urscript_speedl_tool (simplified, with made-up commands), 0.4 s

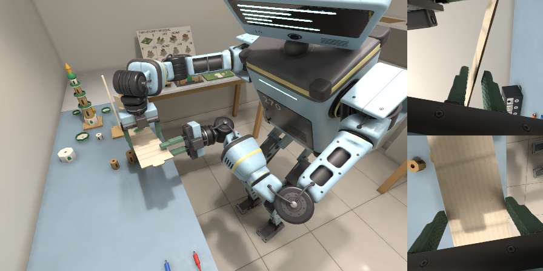R -207 458 518, 0 100 -1, 89 0 46, 89. L -119 430 434, -88 0 -47, 16 94 -30, 22. Base. Camera 626, 0 65 76, 100 0 0

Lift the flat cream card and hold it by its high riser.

right: speedl(in_tool([0.000, 0.000, 0.000, 0.00, 0.00, 0.00]), a=5)
right: rq_move(55)
left: speedl(in_tool([0.005, -0.002, 0.028, 0.00, 0.01, 0.00]), a=5)
left: rq_move(205)
set_base([0.000, 0.000, 0.000])
